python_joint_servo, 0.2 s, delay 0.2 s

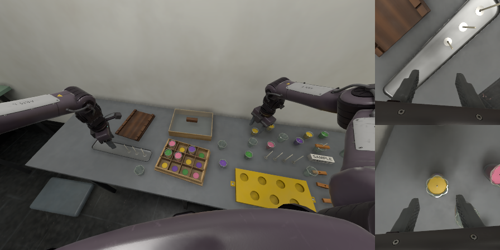R joints 91 50 -126 57 -59 19 -5, 540 -477 933, 0 1 -100, -95 -30 0, 57. L joints 99 43 -125 79 -62 12 -125, 545 310 970, 0 0 -100, -95 -31 0, 58. Torso joints 856. Base. Head -9 52. Camera 132 -13 1561, 61 -9 -79, -15 -99 0
right.servo_j([1.582, 0.871, -2.197, 1.000, -1.029, 0.331, -0.089])
right.gripper.move(0.057)
left.servo_j([1.719, 0.742, -2.183, 1.376, -1.082, 0.204, -2.174])
left.gripper.move(0.058)
torso.move(0.856)
base.move(0.000, 0.000, 0.000)
head.move(-0.153, 0.901)

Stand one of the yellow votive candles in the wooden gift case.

right.servo_j([1.496, 0.837, -2.141, 0.888, -1.028, 0.337, -0.156])
left.servo_j([1.718, 0.743, -2.183, 1.376, -1.080, 0.203, -2.173])
torso.move(0.858)
head.move(-0.151, 0.900)
